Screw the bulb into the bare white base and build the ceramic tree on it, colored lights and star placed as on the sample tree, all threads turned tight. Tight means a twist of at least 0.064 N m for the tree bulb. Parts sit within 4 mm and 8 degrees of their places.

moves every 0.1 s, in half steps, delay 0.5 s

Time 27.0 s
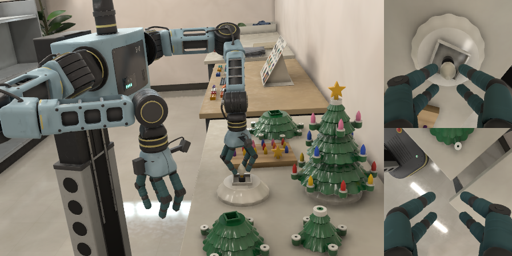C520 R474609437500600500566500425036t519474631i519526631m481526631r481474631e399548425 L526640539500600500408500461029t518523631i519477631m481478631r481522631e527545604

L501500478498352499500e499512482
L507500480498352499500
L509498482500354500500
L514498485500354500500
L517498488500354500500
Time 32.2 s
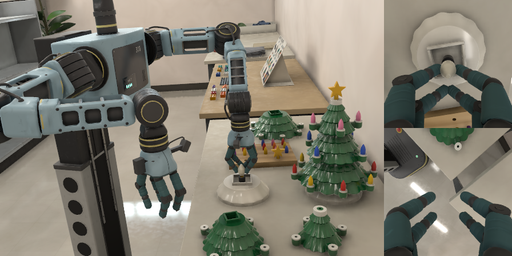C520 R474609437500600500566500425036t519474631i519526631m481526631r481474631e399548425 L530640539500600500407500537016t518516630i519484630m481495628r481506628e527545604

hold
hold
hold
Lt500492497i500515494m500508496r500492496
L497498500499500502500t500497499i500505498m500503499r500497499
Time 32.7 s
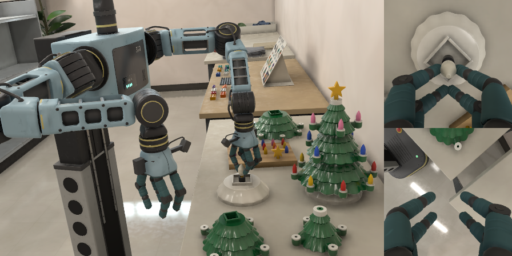C520 R474609437500600500566500425036t519474631i519526631m481526631r481474631e399548425 L532640537500600500442500581016t518516630i519484630m481495628r481506628e527545602

Lt500501500i500499500m500499500r500501500
L497498500500494500500t500503500i500497500m500497500r500503500
L495500504500476500500t500505500i500495500m500495500r500505500
L492500507500452500500t500507500i500493500m500488501r500511501
L489500511498418499500t500505500i500496500m500487502r500512502
L485498513498390499500t500501500m500489502r500510502
L480498513500372500500t501499501r500507502
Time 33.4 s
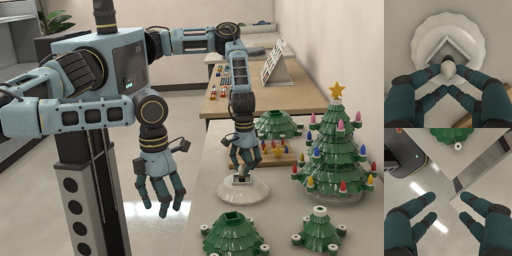C520 R474609437500600500566500425036t519474631i519526631m481526631r481474631e399548425 L532640537500600500443500582019t518518630i519483630m481493628r481507628e527545602

L477498510500364500500m500496501e500502507
L478500506500372500500e500502500
L480500503500384500500i500500501
L482500501500394500500
L482498497500396500500
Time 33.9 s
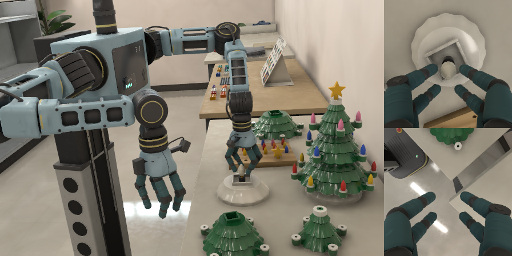C520 R474609437500600500566500425036t519474631i519526631m481526631r481474631e399548425 L530640538500600500412500548030t518524630i519477631m481480630r481520630e527545603

L482498494500384500500
L483498489498372499500e500506490
L484500485498362499500e500506490
L486500482498358499500e499510484
L490500480499356502500e499514484
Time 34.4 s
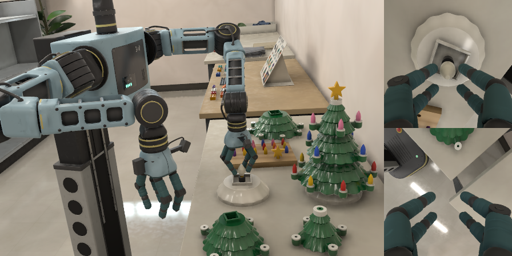C520 R474609437500600500566500425036t519474631i519526631m481526631r481474631e399548425 L526640539500600500405500468030t519523631i519477631m481477631r481522631e527545604

L496498479499356502500e499512484
L500498480500354500500
L505498481500354500500
L509500482500354500500
L511500483500356500500
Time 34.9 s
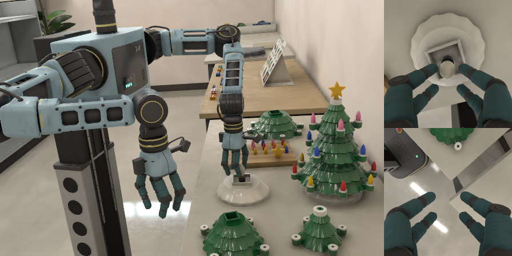C520 R474609437500600500566500425036t519474631i519526631m481526631r481474631e399547425 L523640536500600500465500406030t519523631i519477631m481477631r481522631e527547603

L515498487500356500500
L517498491498356499500
L521498496500354500500e499508494
L523498500500354500500
L522498504500358500500
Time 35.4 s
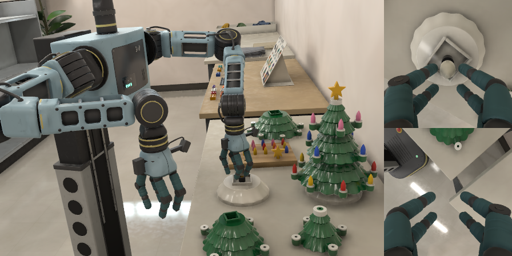C520 R474609437500600500566500425036t519474631i519526631m481526631r481474631e399548425 L524640532500600500560500420030t519523631i519477631m481477631r481522631e527550600

L520500507500366500500
L514500508500390500500
L510500507500418500500
L505498506498450499500
hold
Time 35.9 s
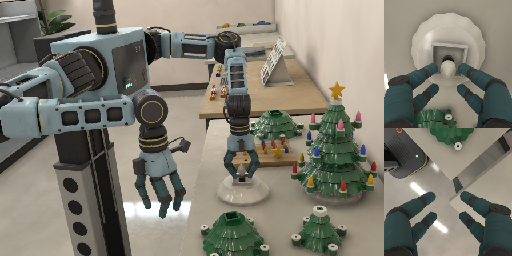C520 R474609437500600500566500425036t519474631i519526631m481526631r481474631e399548425 L528640530500600500600500506030t519523631i519477631m481477631r481522631e527552599

hold
hold
hold
hold
hold
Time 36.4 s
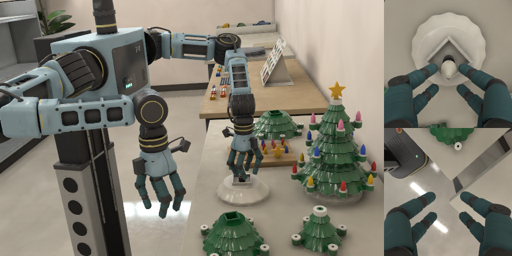C520 R474609437500600500566500425036t519474631i519526631m481526631r481474631e399548425 L531640531500600500577500564030t519523631i519477631m481477631r481522631e526553601

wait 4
L500500503500502500500t500489499i500506499m500510500r500490500
Lt500489499
Lt500495500i500506500m500504500r500495500
L498498503500500500500t500502500i500505500m500504500r500496500
Lt500495498i500506498m500506498r500494498
L497498500500504500500t500485494i500518492m500519492r500481492
L496500499500522500500t500477490i500529485m500528484r500472484
L491500498500546500500t500476488i500531482m500526483r500474483
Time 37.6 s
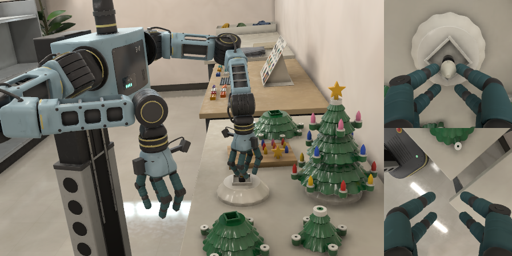C520 R474609437500600500566500425036t519474631i519526631m481526631r481474631e399548425 L531640531500600500576500565019t519516631i519481631m481484631r481515631e526553601

L485498496500582500500i500532482m500523485
L481498495500612500500e501490486
L477498497500634500500
L473498502500644500500
L474498508500648500500
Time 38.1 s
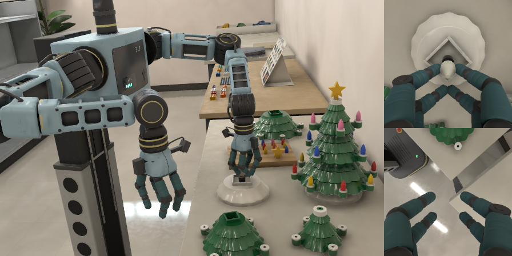C520 R474609437500600500566500425036t519474631i519526631m481526631r481474631e399548425 L531640531500600500578500563015t519516631i519484631m481494628r481505628e526553601

L474498511500648500500
L478498516500648500500
L480498520500648500500e502482504
L485498523500648500500
L488498526500650500500
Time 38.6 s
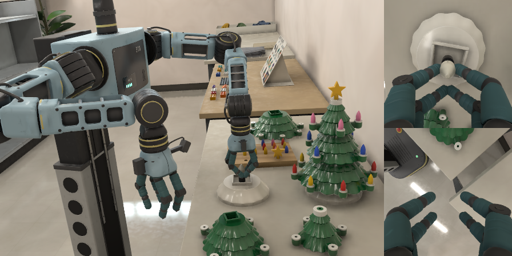C520 R474609437500600500566500425036t519474631i519526631m481526631r481474631e399548425 L528640530500600500600500495015t519515630i519484631m481495627r481505627e527552599

L494498528500650500500
L499498527500650500500
L505498526498648499500
L509500524498648499500e501484516
L513500523498648499500e501484506
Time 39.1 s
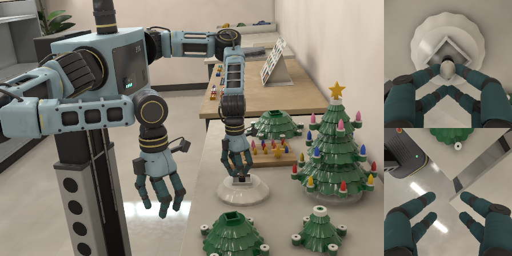C520 R474609437500600500566500425036t519474631i519526631m481526631r481474631e399548425 L524640532500600500548500413015t519515630i519484631m481495627r481505627e527549600

L517498518500650500500
L519498515500650500500
L523498510500650500500
L524498505500650500500
L523498500498648499500
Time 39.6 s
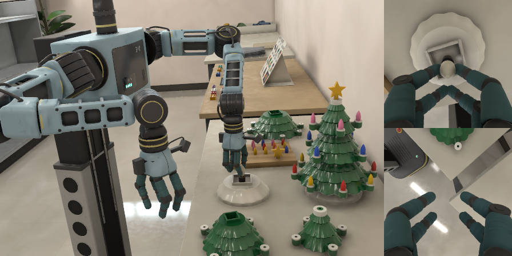C520 R474609437500600500566500425036t519474631i519526631m481526631r481474631e399548425 L524640537500600500451500413015t519515630i519484631m481495627r481505627e527547604

L521500496498646499500e500494490
L519500492498638499500
L514498491500614500500
L509498492500586500500
L504498495500554500500
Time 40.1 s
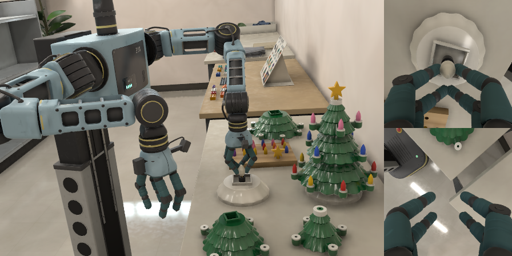C520 R474609437500600500566500425036t519474631i519526631m481526631r481474631e399548425 L528640539500600500400500497015t519515630i519484631m481495627r481505627e527545605

L501498498
hold
Lt498478490i501533481
hold
hold
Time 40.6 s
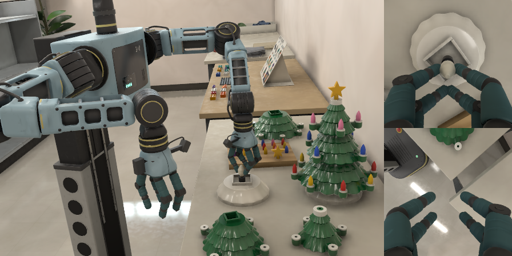C520 R474609437500600500566500425036t519474631i519526631m481526631r481474631e399548425 L531641538500600500433500574015t520515630i519484631m481495627r481505627e527544603

R510490523500496500500 L499498502500502500500t499483493i501526487m500518490r500483490
R524482548500490500500 Lt500494498i500509497m500506497r500494497
R544480581500482500500 Lt500501500i500499500m500499500r500501500
R557488607500476500500 Lt500503500i500497500m500497500r500503500
R566498624501474498500 Lt500505500i500495500m500495500r500505500
R570504632501472498500e644440497 L500498503t499511500i500489500m500486502r500515502
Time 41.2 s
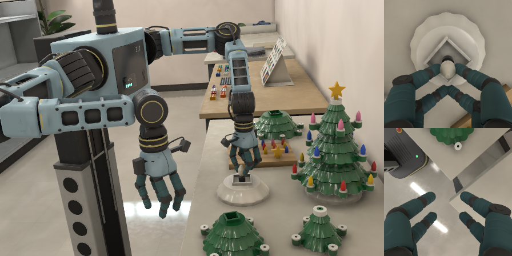C520 R474609437500600500566500425036t519474631i519526631m481526631r481474631e399548425 L532641537500600500442500582015t520515630i519484631m481495627r481505627e527545602

R571510635501472498500 L499492502t499509500i500492500m500485503r500516503
R569514633501470498500 L498480503t499505500i500496500m500487503r500514503
R569518633501472498500 L498460509500496500500m500492502
R570522636503470500500 L499444517500492500500m500495501r500505501
R570524636503472500500 L502436547500482500500
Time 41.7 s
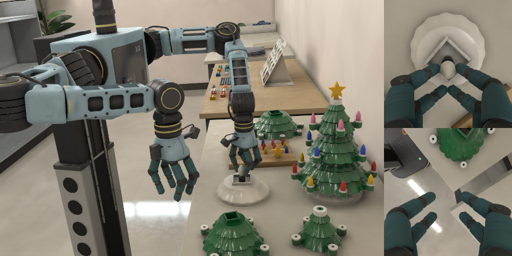C520 R482607451499600499574500433036t519474631i519526631m481526631r481474631e413541422 L532640537500600500443500582022t520519631i519480631m481491628r481508628e527545602

R571526637504470498500e640498580 L505436579500472500500
R571528637502472497500 L507448609500460500500
R571530635502472497500 L507462629500452500500m500499500
R571534635502472497500 L507474636500448500500
R570538632502472497500 L506482640502446501500e444510633
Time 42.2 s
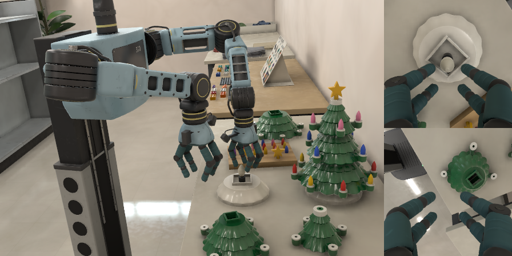C520 R497610477499600499586500448036t519474631i519526631m481526631r481474631e445532427 L532636538500600500441500581037t519527631i519473631m481476631r481525631e527542604

R567544629502472497500 L506488640502444501500e431526633
R565548623502472497500 L506492640502444501500e419534629
R554548604502476497500 L506500640502444501500
R540544579502482497500 L505506635502448501500
R522532547 L503514611502456501500
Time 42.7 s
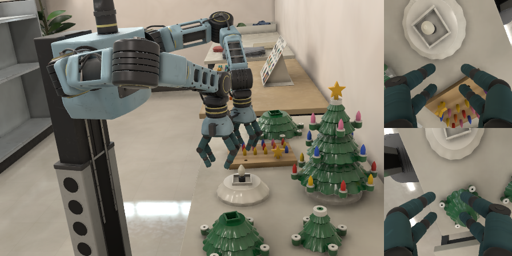C520 R511616503499600499594501466036t519474631i519526631m481526631r481474631e471533445 L534626558501600499423501564037t519527631i519474631m481474631r481526631e522536626

L501518584504466501500e444524550
L498516552504478501500
hold
hold
hold
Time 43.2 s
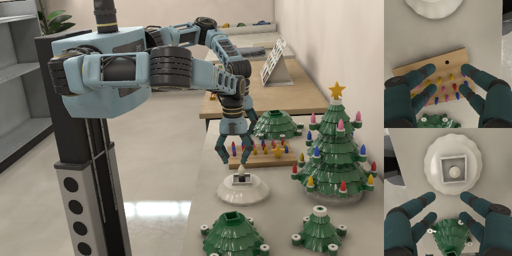C520 R523625526499600499598501482036t519474631i519526631m481526631r481474631e484542466 L535625585500600498405501531037t519527631i519474631m481474631r481526631e506541651

hold
hold
R498500499
L498498499
L500498497
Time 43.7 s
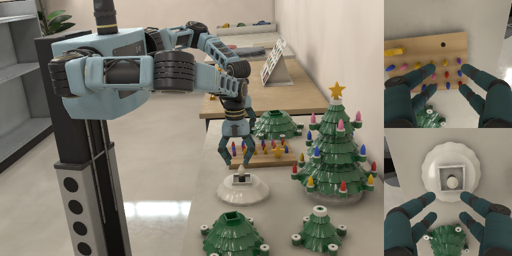C520 R525627528500600500599500484036t519474631i519526631m481526631r481474631e485544469 L536627596500600500401500516037t519527631i519474631m481474631r481526631e498544657

L498498496
L498498496
hold
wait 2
B501502501
B503507502
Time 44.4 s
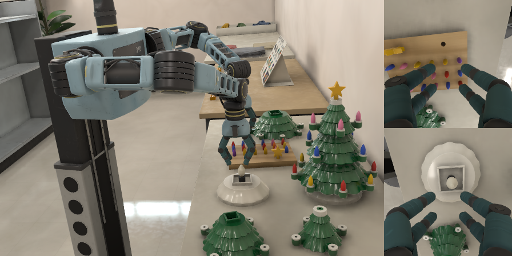C520 R525627528500600500599500484036t519474631i519526631m481526631r481474631e485544469 L536627596500600500401500516037t519527631i519474631m481474631r481526631e499544657

B505515505
B508524508
B511532510
B513539512
B515545515
B516551517
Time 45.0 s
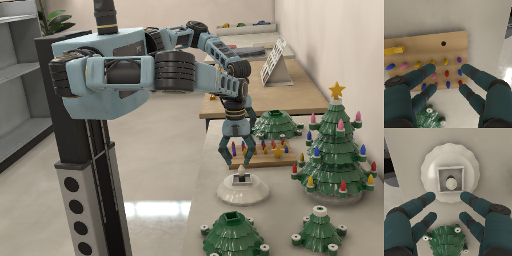C520 R525627529500600500599500484036t519474631i519526631m481526631r481474631e487544470 L536627597500600500401500516037t519527631i519474631m481474631r481526631e499544658

B518555518
B519558518
B520559519
B520561520
B519561520
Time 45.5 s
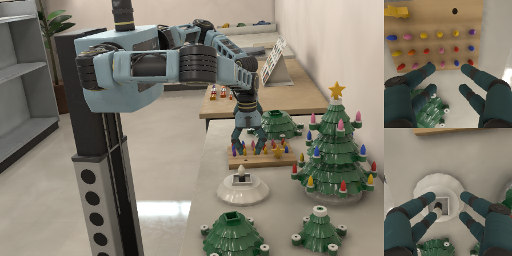C520 R540627552500600500599500489036t519474631i519526631m481526631r481474631e506544494 L547627620500600500401500511037t519527631i519474631m481474631r481526631e508544683

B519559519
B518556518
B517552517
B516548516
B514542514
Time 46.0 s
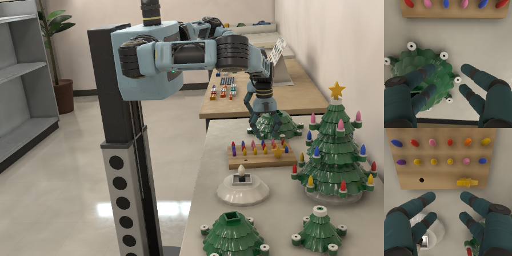C520 R558627584500600500600500496036t519474631i519526631m481526631r481474631e525544521 L561627653500600500400500504037t519527631i519474631m481474631r481526631e517544709

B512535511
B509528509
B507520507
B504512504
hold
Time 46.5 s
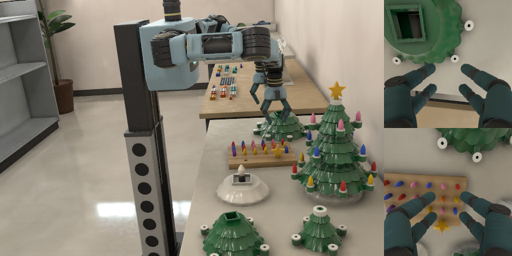C520 R573627619500600500600500502036t519474631i519526631m481526631r481474631e545544552 L572627687500600500400500498037t519527631i519474631m481474631r481526631e524544740

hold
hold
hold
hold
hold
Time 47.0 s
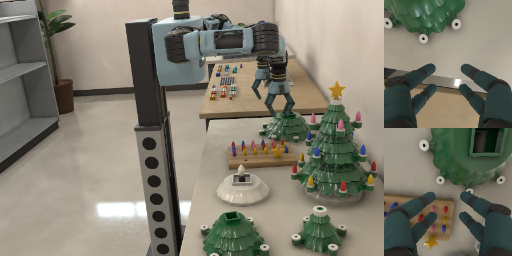C520 R580627635500600500600500505036t519474631i519526631m481526631r481474631e554544568 L576627704500600500400500494037t519527631i519474631m481474631r481526631e527544755

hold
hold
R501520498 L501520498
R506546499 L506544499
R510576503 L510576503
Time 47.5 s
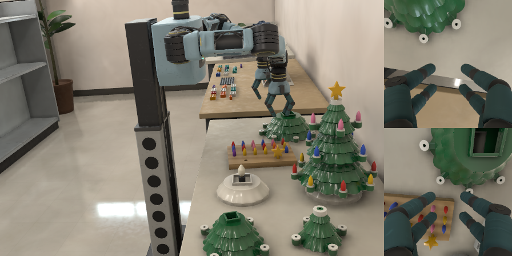C520 R580627635500600500600500505036t519474631i519526631m481526631r481474631e554544568 L576627703500600500400500495037t519527631i519474631m481474631r481526631e527544755

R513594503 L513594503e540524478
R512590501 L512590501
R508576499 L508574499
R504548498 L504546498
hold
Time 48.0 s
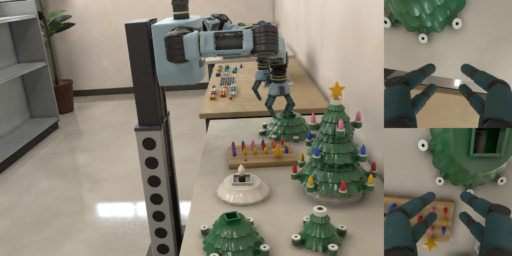C520 R580630635500600500600500505036t519474631i519526631m481526631r481474631e554546569 L576630703500600500400500494037t519527631i519474631m481474631r481526631e528545755

L498508499
hold
hold
hold
hold
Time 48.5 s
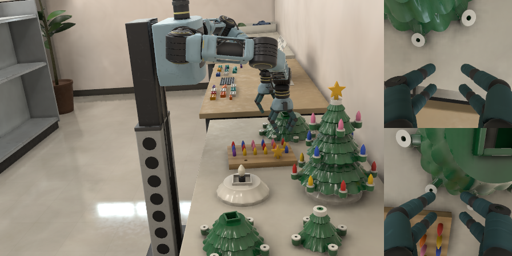C520 R583646635500600500600500505036t519474631i519526631m481526631r481474631e553556574 L579646704499600500400499494037t519527631i519474631m481474631r481526631e535549751

hold
R497498498
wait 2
R496476492 L496482482
R493452482 L495464464500502500500
R487434455500502500500 L493444437500504500500
R480430424500506500500 L492432416501506498500
R472436395500508500500 L491424400501508498500
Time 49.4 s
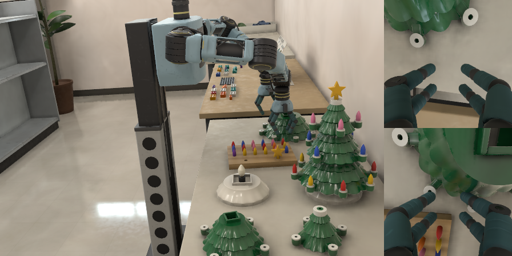C520 R583647635500600500600500505036t519474631i519526631m481526631r481474631e553556574 L579647704500600500400500495037t519527631i519474631m481474631r481526631e536549750

R468444377499510502500 L490424392500508500500
R464452369499510502500 L489434383500508500500
R464458366499510502500e450454381 L488448377499510502500
R462464365500510503500e439460383 L487464372500510500500
R463468364500510503500 L485478368500510500500
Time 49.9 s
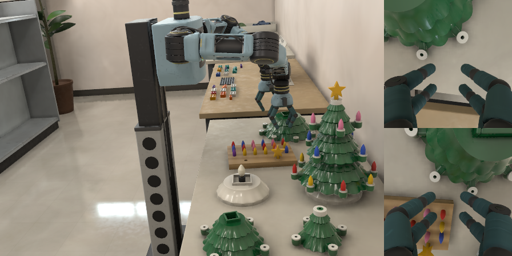C520 R581637628501600500600499504036t519474631i519526631m481526631r481474631e554550566 L578639694500600500400500497037t519527631i519474631m481474631r481526631e538548749

R462474362499510502500 L485488365498510499500e575498396
R463480361499510502500 L486494363497510500500e568502388
R462490362499510502500 L486498366497510500500
R462498368499510502500 L486502373497510500500
R468510390499508502500 L487506392
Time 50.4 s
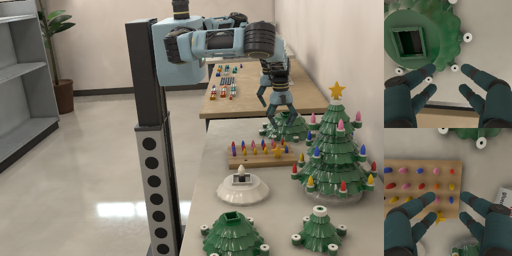C520 R575628603501600501600499497036t519474631i519526631m481526631r481474631e546540542 L577628671500600501400500503037t519527631i519474631m481474631r481526631e550545739

R475520418498506503500e437526454 L489510416498506499500
R483518449 L494508448
hold
hold
hold
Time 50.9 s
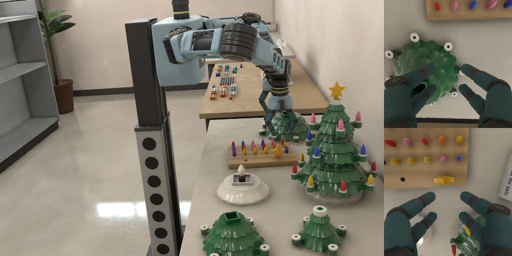C520 R568626576501600501600499491036t519474631i519526631m481526631r481474631e528537522 L575627645500600501400500510037t519527631i519474631m481474631r481526631e563545718

R497500500
hold
hold
hold
L498500503
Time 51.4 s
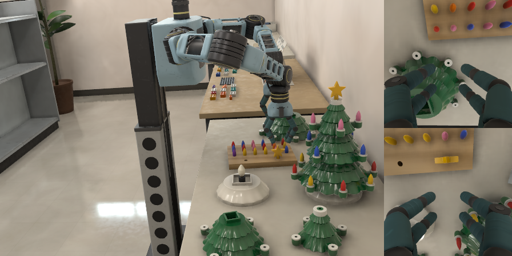C520 R566628567500600500599500489036t519474631i519526631m481526631r481474631e520541516 L574628636500600500401500511037t519527631i519474631m481474631r481526631e566547707

R499500504 L498500506
hold
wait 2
R499498502
hold
hold
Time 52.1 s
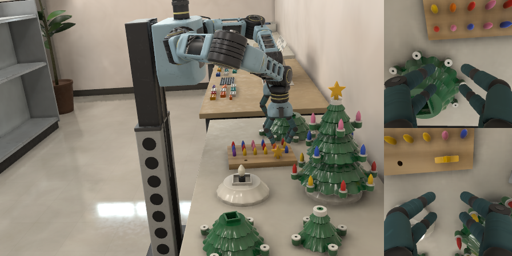C520 R566629567500600500599500489036t519474631i519526631m481526631r481474631e520541516 L574628636500600500401500512037t519527631i519474631m481474631r481526631e566547708

B500500503
B498498512
B497497525
B495495538
B494494550
B492492559
B492491567
L497500500 B491490572
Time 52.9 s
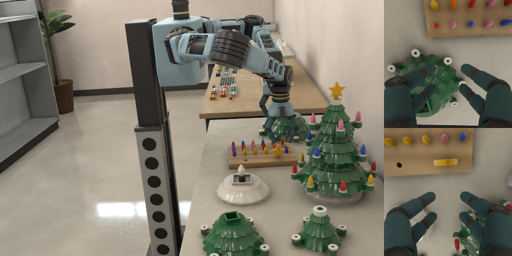C520 R567629569500600500600500491036t519474631i519526631m481526631r481474631e521541516 L574628638500600500400500509037t519527631i519474631m481474631r481526631e565547709

B491490575
B491490576
B491490574
B491491569
B492492562
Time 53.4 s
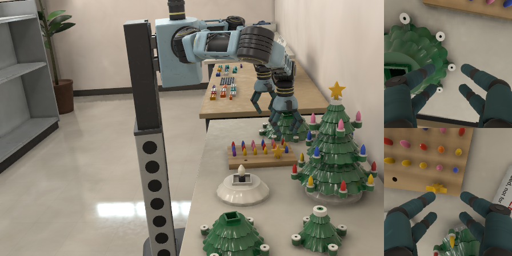C520 R575628586500600500599500513036t519474631i519526631m481526631r481474631e540541524 L567628656500600500401500488037t519527631i519474631m481474631r481526631e545547722

B494493553
B495495542
B496496530
B498498517
hold
